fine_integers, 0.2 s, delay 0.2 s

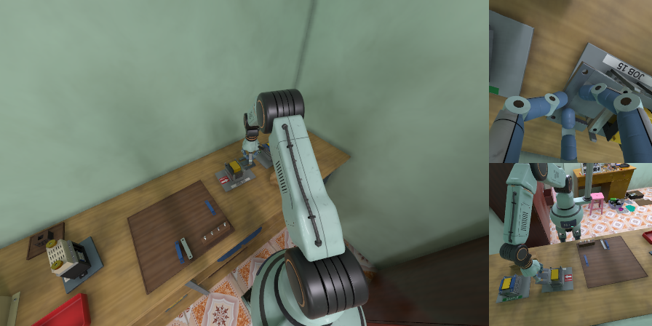R 549 -241 97, 0 2 -100, 14 99 2, 20, tips 0 -13 144, 21 8 146, -18 7 147. Base. Camera 34 164 768, 55 -39 -73, -58 -82 0
54862,-24083,9680,2262,31332,299,2001,0,-1287,14406,2066,793,14622,-1779,669,14735,0,0,0

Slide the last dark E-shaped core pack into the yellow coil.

55092,-23897,9672,2115,31244,1278,524,0,110,13592,-495,-243,13162,917,-557,13015,-2,-3,0
